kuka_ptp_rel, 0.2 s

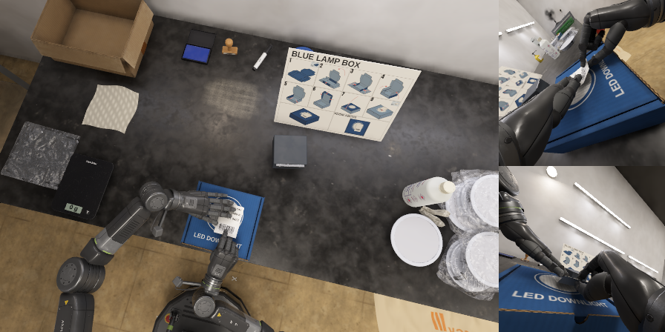R joints 40 15 -63 109 -56 -80 88, 556 -33 87, 87 0 -49, 47 -30 83, 0, tips 17 41 123, 19 51 125, 6 45 62, -10 43 56, -22 42 50. L joints 80 23 -65 60 102 -68 -57, 617 63 38, 4 -14 -99, -12 98 -14, 29, tips 55 -104 74, 27 -143 97, 5 -153 102, -18 -145 97, -40 -123 85. Torso joints 205. Base. Camera 564 -107 1113, 22 5 -97, 23 -97 0

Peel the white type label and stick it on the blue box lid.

R: GRIP(0.1)
L: PTP_REL {A1 -0.10, A2 -0.01, A3 0.00, A4 -0.07, A5 -0.01, A6 0.06, A7 -0.12}
L: GRIP(29.4)
